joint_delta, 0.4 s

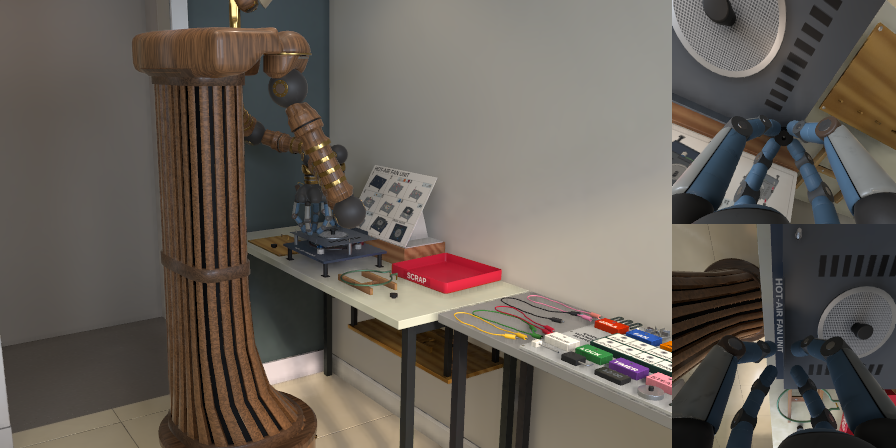R joints 59 29 -118 132 28 -115 126, 336 -20 163, 0 0 -100, 63 -78 0, 36, tips 0 -28 179, 27 0 179, 0 28 179, -27 0 178. L joints 44 63 -107 107 59 -83 47, 569 119 137, 0 0 -100, -92 38 0, 21, tips 0 20 179, 20 0 178, 1 -21 179, -20 0 178. Torso joints 550. Base. Camera -1232 -2185 789, 60 77 -22, 79 -61 0

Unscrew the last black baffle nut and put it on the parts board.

R500500500499500500500499t500500500i500500500m500500500r500500500 L527406567499434413932485t500489494i487498493m496515492r513502493 B500500500
